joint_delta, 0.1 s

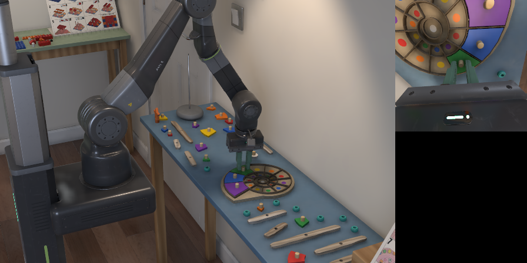R joints -3 50 97 13 32 -87, 507 -18 39, 2 12 -99, -98 20 0, 18. Torso joints 481. Base. Camera -278 -1510 981, 35 83 -44, 92 -39 -2

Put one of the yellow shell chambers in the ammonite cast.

R500498500500501501500 B500500500
